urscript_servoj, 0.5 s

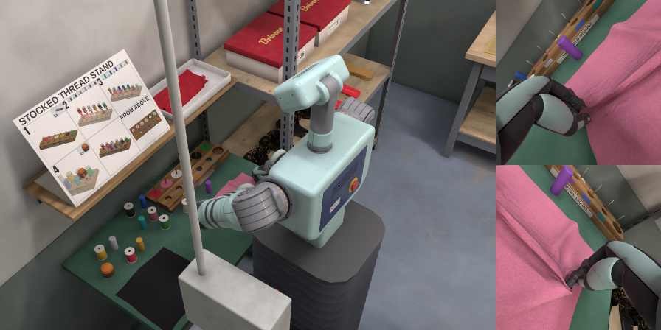R joints 10 41 -50 96 17 -57 75, 377 -226 19, -1 0 -100, 100 4 -1, 0, tips 7 46 101, 17 31 101, 3 54 106. L joints 50 6 -98 70 35 -81 133, 381 -36 13, 1 0 -100, -100 -7 -1, 0, tips 14 -35 102, 18 -45 105, 4 -42 103. Torso joints 402. Base. Camera -491 890 1544, 45 -54 -71, -78 -62 -2
servoj([0.1771, 0.7128, -0.8647, 1.6765, 0.2919, -0.9896, 1.3131]) # right
rq_move(255) # right
set_thumb([0.007, 0.046, 0.101]) # right
set_index([0.017, 0.031, 0.101]) # right
set_middle([0.003, 0.054, 0.106]) # right
servoj([0.8769, 0.1037, -1.7090, 1.2145, 0.6053, -1.4145, 2.3270]) # left
rq_move(255) # left
set_thumb([0.014, -0.035, 0.102]) # left
set_index([0.018, -0.045, 0.105]) # left
set_middle([0.004, -0.042, 0.103]) # left
set_torso([0.402])
set_base([0.000, 0.000, 0.0000])

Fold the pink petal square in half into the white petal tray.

servoj([0.1751, 0.7341, -0.8504, 1.7285, 0.3271, -1.0317, 1.3124]) # right
set_thumb([0.015, 0.061, 0.095]) # right
set_index([0.015, 0.024, 0.097]) # right
set_middle([0.004, 0.043, 0.102]) # right
servoj([0.9106, 0.1403, -1.7034, 1.3076, 0.6511, -1.4722, 2.3410]) # left
set_thumb([0.015, -0.049, 0.096]) # left
set_index([0.016, -0.032, 0.099]) # left
set_middle([0.004, -0.040, 0.101]) # left
